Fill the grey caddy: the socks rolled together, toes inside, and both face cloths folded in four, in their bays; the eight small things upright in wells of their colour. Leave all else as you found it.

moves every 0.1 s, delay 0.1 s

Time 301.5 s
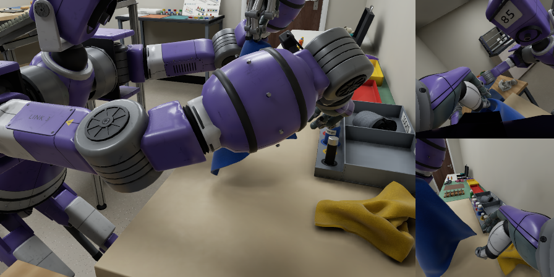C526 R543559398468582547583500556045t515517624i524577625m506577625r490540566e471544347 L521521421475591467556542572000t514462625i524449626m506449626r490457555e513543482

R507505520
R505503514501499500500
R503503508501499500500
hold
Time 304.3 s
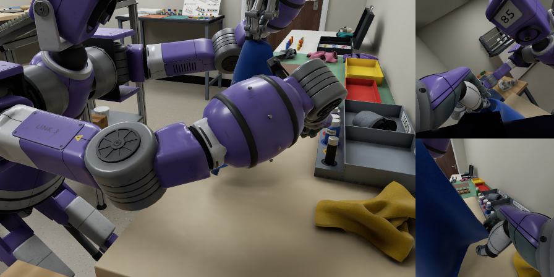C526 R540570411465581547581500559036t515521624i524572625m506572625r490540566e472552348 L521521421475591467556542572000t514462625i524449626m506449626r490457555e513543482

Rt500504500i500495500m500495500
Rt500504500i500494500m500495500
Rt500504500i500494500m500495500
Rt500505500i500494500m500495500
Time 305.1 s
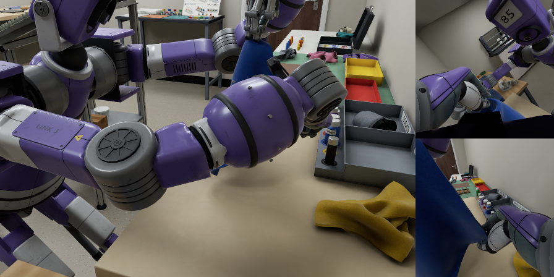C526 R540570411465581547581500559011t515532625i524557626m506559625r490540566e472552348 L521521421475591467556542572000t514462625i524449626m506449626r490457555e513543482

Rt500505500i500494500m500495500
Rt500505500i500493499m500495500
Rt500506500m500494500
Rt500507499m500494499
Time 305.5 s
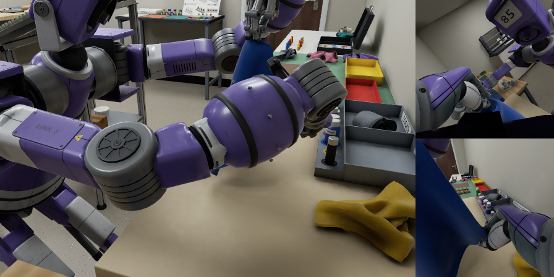C526 R540570411465581547581500559001t515536625i524552626m506553626r490540566e472552348 L521521421475591467556542572000t514462625i524449626m506449626r490457555e513543482

Rt500509497i498495498m500496498
Rt502521493i496490496m499491495r500500498
Rt503531487i495486494m498486492r500500497
Rt504534485i494484493m498485491r500500497
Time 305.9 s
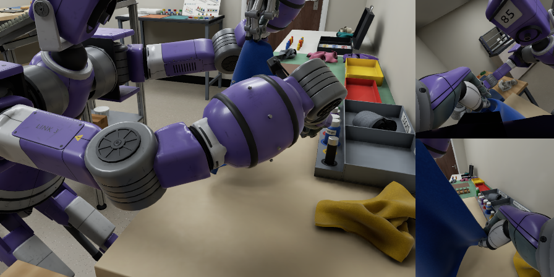C526 R540570411465581547581500559000t515536626i524549625m507551626r490540565e472552348 L521521421475591467556542572000t514462625i524449626m506449626r490457555e513543482

Ri494485493r500500497
Rr500500497
Rr500500497
Rr500500497
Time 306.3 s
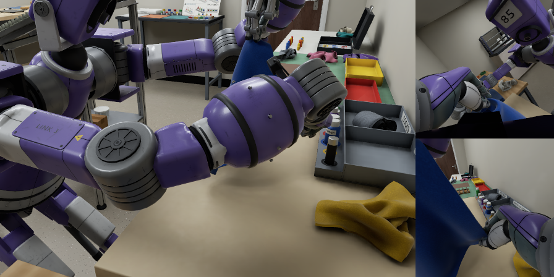C526 R540570411465581547581500559000t514537625i526548625m506551626r490540560e472552348 L521521421475591467556542572000t514462625i524449626m506449626r490457555e513543482

Rr500501497
hold
hold
Rr500501499
hold
Rr499501499
Rr499501499
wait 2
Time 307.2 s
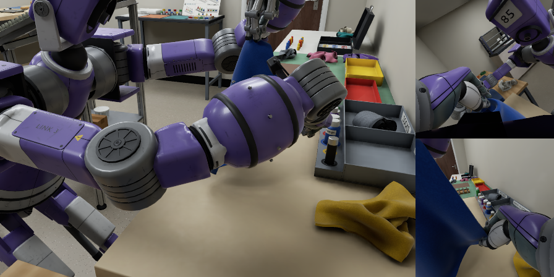C526 R540570411465581547581500559000t514537625i525548625m506551626r489543556e472552348 L521521421475591467556542572000t514462625i524449626m506449626r490457555e513543482

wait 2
R499498497499501500500 L501500500
R497497493498502499500 L502501500
R496496488497504497500 L504502499501499500500
R495494483496506496500 L506503499501498499500
R494492479495507495500e486491477 L507504500501497499500
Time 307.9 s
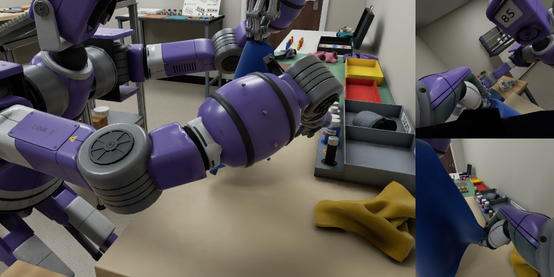C526 R539569407470584546583500555000t514537625i525548625m506551626r489543556e468551342 L523522421475591467555541573000t514462625i524449626m506449626r490457555e513543482

R493492477494508495500e482489475 L507504500501497499500
R493490476494508494500 L508504499501497499500
R492490476494508494500 L508504499501497499500
R492490476493509495500 L509505499501498500500
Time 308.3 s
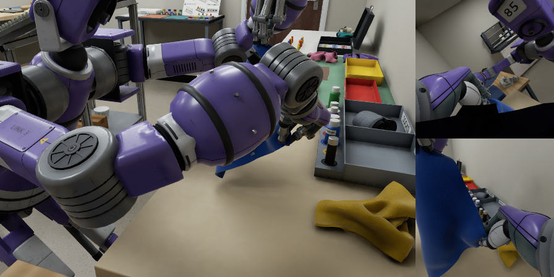C526 R536565397483590541589497545000t514537625i525548625m506551626r489543556e460547332 L526524421478592467552540576000t514462625i524449626m506449626r490457555e513543482

R493490478493509495500 L508504499501498500500
R494487479492509495500 L508504499501497499500
R494486482491509495500 L508504499501497499500
R494484484491509495500 L509504500501498499500
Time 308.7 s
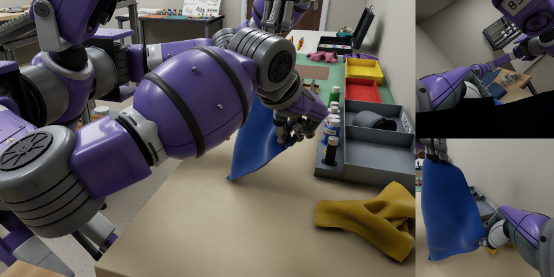C526 R534560387495595532594494532000t514538625i525548625m506551626r489543556e453542326 L530526420480592468549538578000t514462625i524449626m506449626r490457555e513542482

R494484485491509496500 L509504499501498499500
R495485487491509497500 L508504498501497499500
R495483489491510496500e492481498 L508504499501497500500
R495482491491510496500e493479500 L509504499501498500500
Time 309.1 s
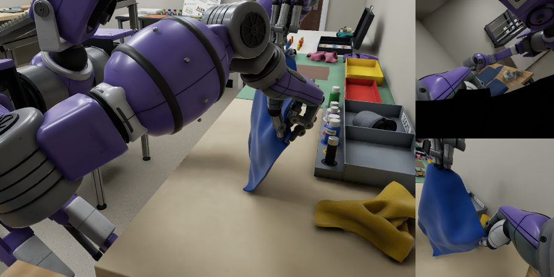C526 R532553380505598519598491520000t514538625i525548625m506552626r489543556e449535324 L534528420482593468547537581000t514462625i524449626m506449626r490457555e513542481

R496482491491509497500 L508504499501498499500e500495501
R496482492491509498500 L508504498500498499500
R496481493490509497500 L509504499500497500500
R496483492490509497500 L509504499501497500500
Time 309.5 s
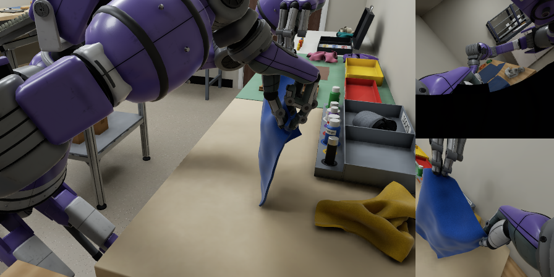C526 R530545376512599504599488507000t514538625i525548625m506552626r489543556e448526325 L538530419483593468544536582000t514462625i524449626m506449626r490457555e513541481

R496483492490510497500 L508503499501498499500
R496482492490509497500 L508504498501498499500
R496482493491509497500 L508504498
R497485493492508498500 L507503499500498500500
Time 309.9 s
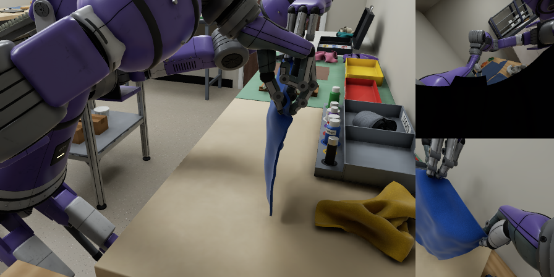C526 R528537372516598487598483495000t513538625i525548625m506552626r489543556e448519328 L541531418484594469541534584000t514462625i524449626m506449626r490457555e513540480

R498489494493506498500 L506502500
R498492495495505498500 L505502500500498500500
R498495497497503499500 L503501500
R499498498 L502501502
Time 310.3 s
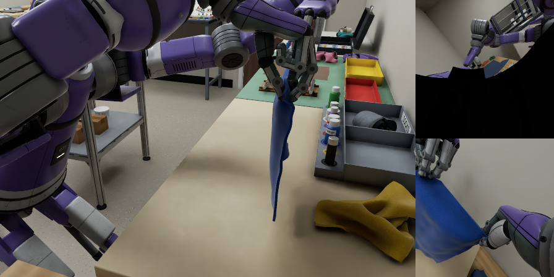C526 R528533369517596478597480488000t513538625i526548625m506552626r489543556e448517330 L543532418485594469540535585000t514462625i524449626m506448626r490457555e513539479

R500499498
hold
L501500502
hold
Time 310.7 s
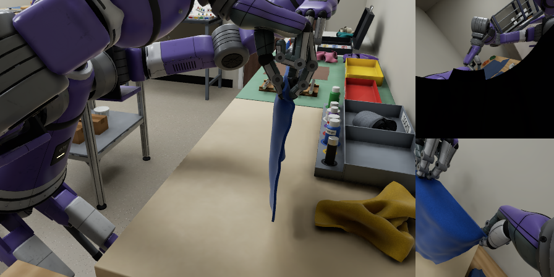C526 R528532369517596476597479487000t513538625i526548625m506552626r489543556e448516330 L544532418485594468540535585000t514462625i524449626m506448627r490457555e513540479

hold
hold
hold
hold
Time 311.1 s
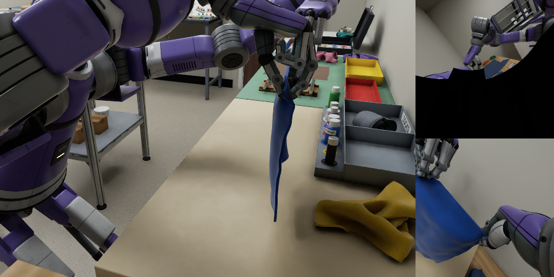C526 R528532369517596476597479487000t514538625i526548625m506552626r489543556e448516330 L544532418485594468540535585000t514462625i524449626m506448627r490457555e513540479

hold
hold
hold
hold
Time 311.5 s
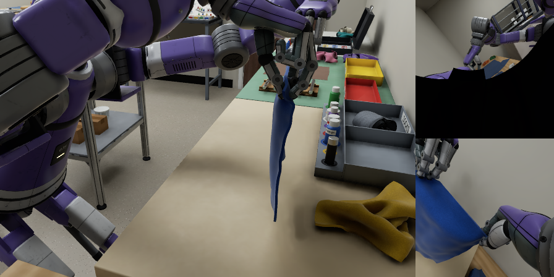C526 R528532369517596476597479487000t514538625i526548625m506552626r489543556e448516330 L544532418485594468540535585000t514462625i524449626m506448627r490457555e513540479

hold
hold
hold
hold
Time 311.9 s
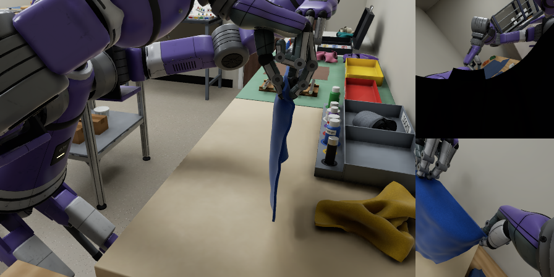C526 R528532369517596476597479487000t514538625i526548625m506552626r489543556e448516330 L544532418485594468540535585000t514462625i524449626m506448627r490457555e513540479

hold
hold
hold
hold
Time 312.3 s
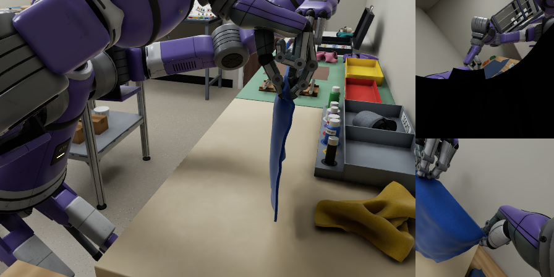C526 R528532369517596476597479487000t514538625i526548625m506552626r489543556e448516330 L544532418485594468540535585000t514462625i524449626m506448627r490457555e513540479

hold
hold
hold
hold
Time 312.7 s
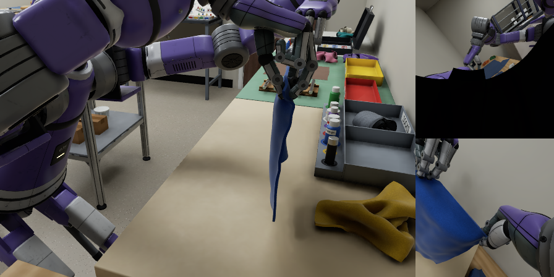C526 R528532369517596476597479487000t514538625i526548625m506552626r489543556e448516330 L544532418485594468540535585000t514462625i524449626m506448627r490457555e513540479

R501502497 L502502501501499499500
R503503496 L504503500502499499500
R506505494501499501500 L506506498
R508507493502499502500 L508508497502500499500
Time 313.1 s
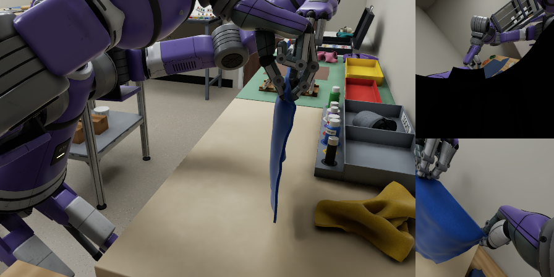C526 R528533369517596476597479487000t514538625i526548625m506552626r489543556e448516330 L544533417486594469540534585000t514462625i524449626m506448627r490457555e513539478

R510509492502499502500 L510510495503499499500
R510510492502498501500 L511511494504499498500
R507512492502498501500 L511512494504499498500
R504514494503498502500 L509512495504499498500
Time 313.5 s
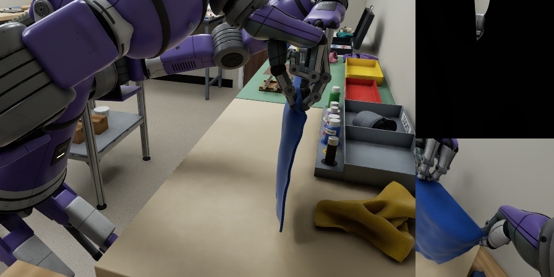C526 R533537366515597479598482489000t514538625i526548625m506552626r489543556e450520329 L549538414488596473541529587000t514462625i524449626m507448627r490457555e513537473

R499515497503497502500e496507493 L506515497504499498500
R494515500503497502500e493507491 L502516499504499498500
R490513501502498502500e493505492 L496516502504499499500
R489512502502498501500 L492515504503499499500
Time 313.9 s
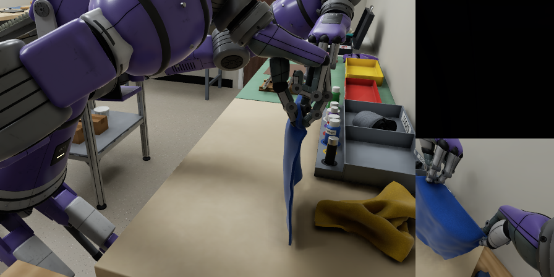C526 R532542366513598483598485492000t514538625i526548625m506552626r489543556e449522327 L550543412490597478541524588000t514462625i524449626m507448627r490457555e513539472

R489512502502498501500 L490514506502500499500
R489512502502498502500 L490513506502500499500
R488512502502498503500 L489513506
R488511502502498502500 L489513506502499500500
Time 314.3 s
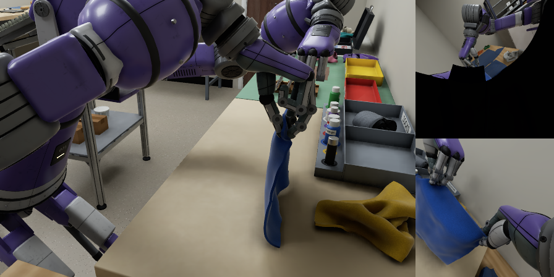C526 R528548368512598486599487494000t514538625i526549625m506552626r489543556e446525325 L546549414492598481541521589000t514462625i524449626m507448627r490457555e514546478

R488510502501498502500 L489512507
R488510502501497502500 L489512507
R488511503502497502500 L489512507e497512517
R488511503502498502500 L489512506e497510517
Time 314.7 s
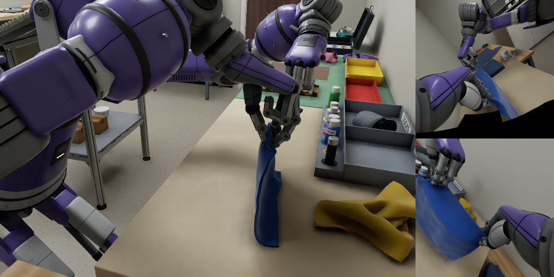C526 R522552369510599487599490497000t514539625i526549625m506552626r489543556e444527322 L541554416492598482541519589000t514462625i524449626m507448627r490457555e513553484

R487511502502498503500 L488513506501500500500
R487511502 L488513507
R488511502501498502500 L488512507501499500500
R488511502501498503500 L488512506
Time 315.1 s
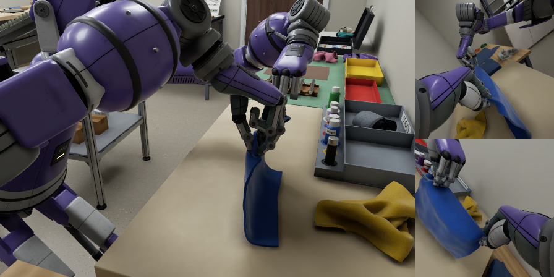C526 R517557371507599490600493499000t514539625i526549625m506552626r489543556e442529320 L535559418492598483541519589000t514462625i524449626m507448627r490457555e512558490

R488511503502498502500 L489512506
R488511503502498502500 L489512507501500500500
R488511502502498502500 L488512507
R488511502501498502500e492504494 L488512507
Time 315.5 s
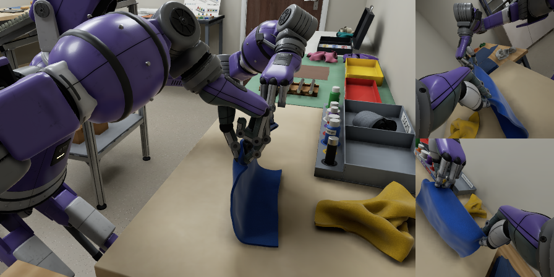C526 R512562373505600492600496502000t514539625i526549625m506552626r489543556e439532318 L529565420493598483541518589000t514462625i524449626m507448627r490457555e509564497

R487511503501498503500e494502496 L488512506502499500500
R487511503502497503500e492502495 L488512506
R487511503502497502500e493506495 L488512507
R487509503502498502500e493505495 L488511507
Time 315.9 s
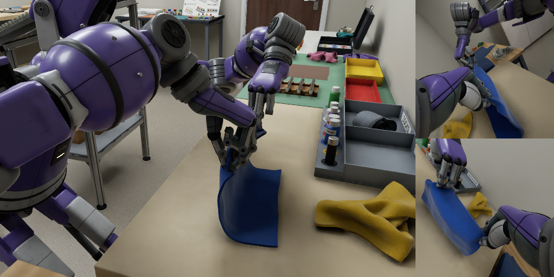C526 R507566375502600493600498505000t514539625i526549625m506552626r489543556e438532317 L524569422493599484541517590000t514462625i524449626m507448627r490457555e508566500

R486507503502497503500e493504496 L487510508
R485506503502497503500 L486508508
R485505504502497503500 L485506507
R485503504503497503500 L485504507
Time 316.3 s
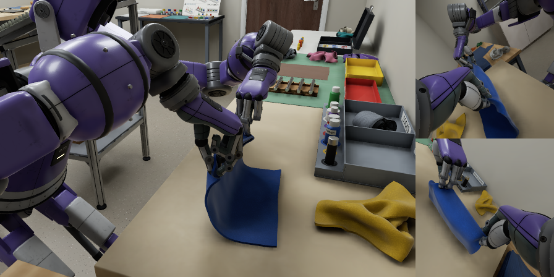C526 R500570377499600496600502509000t514539625i526549625m506552626r489543556e435535315 L518574424493598484541517589000t514462625i524449626m507447627r490457555e504570507

R486503503503497503500 L487504507
R489502502502497502500 L489503506
R492501501501498502500 L493502505
R495501501 L496502504
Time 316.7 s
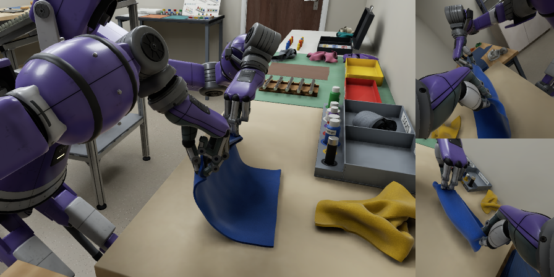C526 R495571379495600499599505513000t514539625i526549625m506552626r489543556e433535314 L512575426493598484541517590000t514462625i524449626m507447627r490457555e502571510

R497500500501499501500
hold
hold
hold
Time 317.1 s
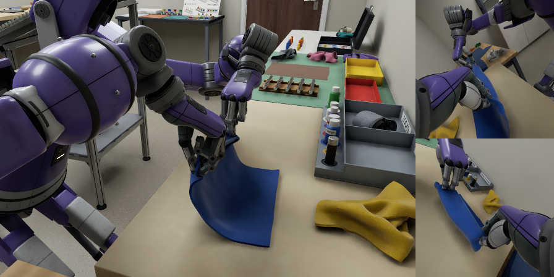C526 R494571380494600499599506514000t514539625i526549625m506552626r489543556e433535314 L511575426493598484541517589000t514462625i524449626m507447627r490457555e502571510

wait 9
R502501498500500500500 L502501501
R504502498500501501500 L504502500
R507503497500502502500 L506504500502499499500
R509504496499502503500 L508505499
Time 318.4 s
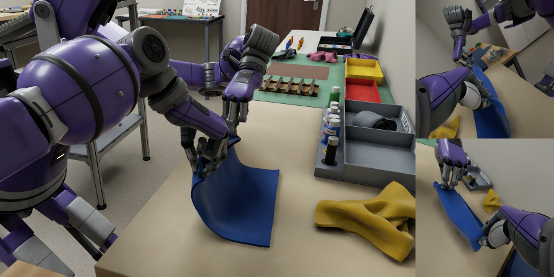C526 R496572379494600499599507512000t514539625i526549625m506552626r489543556e434536314 L512575426493599484541517590000t514462625i524449626m507447627r490457555e502571510

R512506496498503503500 L510506497502498499500
R514507496498504503500 L511507497
R515506495499504504500 L511507497502498500500
R515506495499503504500 L511507497
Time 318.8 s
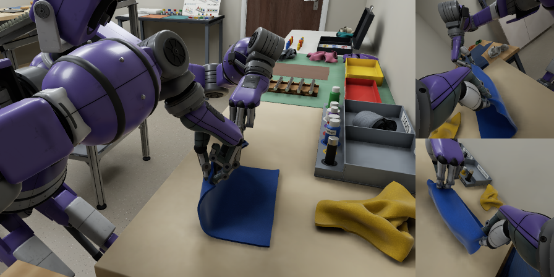C526 R501574378489599496599512507000t514539625i526549625m506552626r489543556e438536316 L516578424494599486539515591000t514462625i524449626m507448627r490457555e503571508

R514508496498503504500e510497506 L511508496502499499500
R514509496498504503500 L510509497
R514510496499504503500 L510510498501498499500
R513511496499503504500 L509511498501498499500
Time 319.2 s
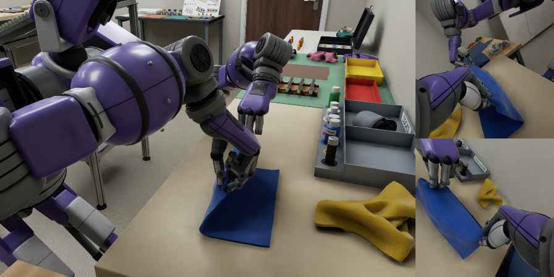C526 R507578376483598495598517500000t514539625i526549625m506552626r489543556e443535319 L521581423495599488538513591000t513462625i524449626m506448627r490457555e504572505

R511512497499503504500 L509510498
R511514497499503504500 L509511498502499499500
R511514497500503504500 L508512499502498499500
R510513496500503504500 L508512499
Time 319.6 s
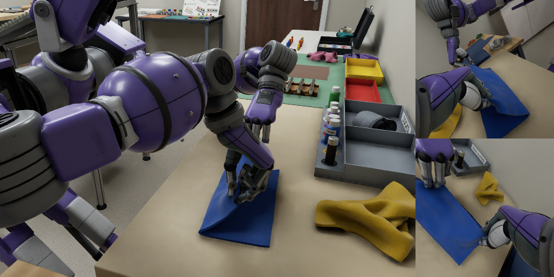C526 R513583374475597495597524495000t514539625i526549625m506552626r489543556e449537323 L525587421496599490536511593000t513462625i524449626m506448627r490457555e505574503

R510514497499503504500 L507512499501499500500
R510515497499503503500 L507512498501499500500
R509515497500503503500 L506512499501499499500
R507515497500503503500 L506512499501499499500
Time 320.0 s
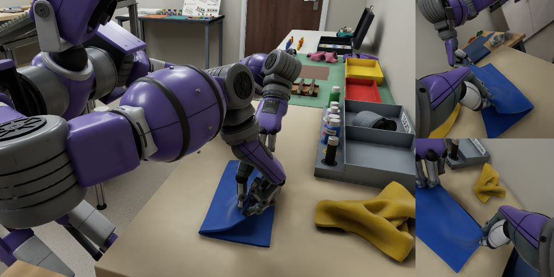C526 R516589373471595494595529491000t514539625i526549625m506552626r489543556e452539325 L528591421496599490535510593000t513462625i524449626m506448627r490457555e504575502

R506516498499503503500 L506513499501498500500
R506516499500503502500 L505513500e499501501
R505514499500502502500 L503511500501499499500
R504511499500502502500 L503509500
